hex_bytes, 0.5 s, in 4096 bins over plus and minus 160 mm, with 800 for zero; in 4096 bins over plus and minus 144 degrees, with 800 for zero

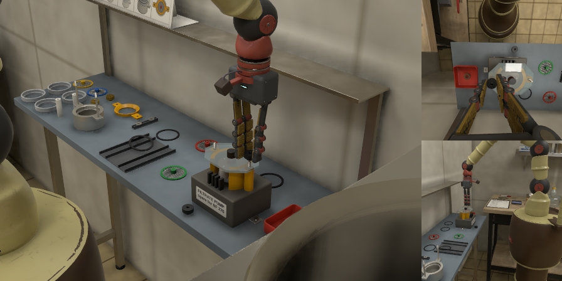R 81 581 1031, 0 100 0, -70 0 71, 24. Camera 748, 0 48 88, 100 0 0

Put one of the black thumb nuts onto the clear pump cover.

7FA7FF8177FF80074EDA6
